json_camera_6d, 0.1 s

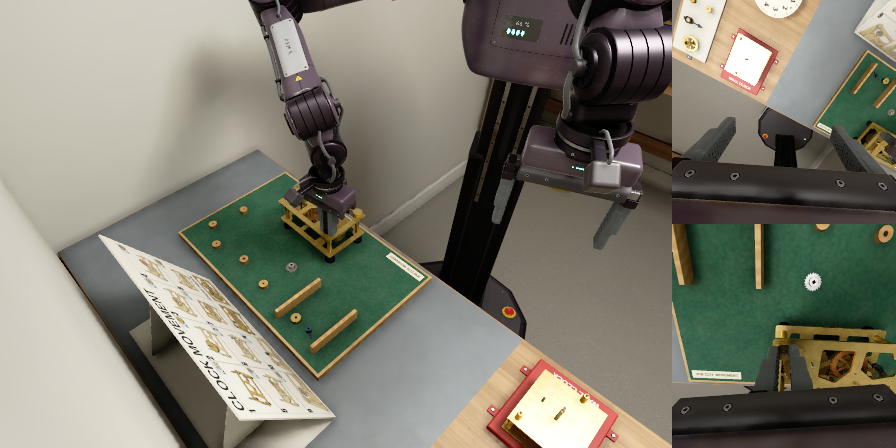R -16 8 958, 2 70 71, -78 -44 45, 11. L 265 0 559, 2 70 71, -92 -26 28, 110. Base. Camera 811, -2 -70 -71
{"right": {"position": [-0.016, 0.008, 0.958], "rotation": [-0.628, 0.562, -0.539, -0.778, -0.439, 0.448], "gripper": 0.011}, "left": {"position": [0.265, 0.000, 0.559], "rotation": [-0.382, 0.664, -0.643, -0.924, -0.262, 0.279], "gripper": 0.110}, "base": [0.000, 0.000, 0.000]}

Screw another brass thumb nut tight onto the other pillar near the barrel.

{"right": {"position": [-0.016, 0.014, 0.965], "rotation": [-0.653, 0.548, -0.522, -0.757, -0.458, 0.466], "gripper": 0.011}, "left": {"position": [0.264, 0.002, 0.559], "rotation": [-0.382, 0.665, -0.642, -0.924, -0.261, 0.280], "gripper": 0.110}, "base": [0.000, 0.000, 0.000]}
